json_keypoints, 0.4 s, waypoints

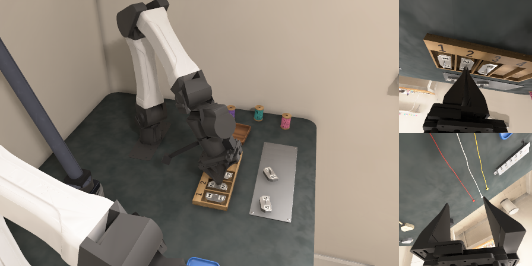R 346 -302 114, 33 6 -94, 48 85 22, 75. L 307 142 29, 50 -2 -87, 2 100 -2, 1. Camera 441 -548 691, -21 78 -59, 97 26 0
{"right": {"points": [306.1, -308.4, 227.3, 323.2, -342.1, 103.9, 368.4, -261.2, 124.7]}, "left": {"points": [247.3, 144.5, 133.6, 307.0, 152.0, 29.3, 306.6, 131.3, 29.6]}}

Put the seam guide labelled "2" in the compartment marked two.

{"left": {"points": [248.5, 143.4, 131.9, 308.4, 160.9, 27.5, 307.7, 120.2, 28.2]}}
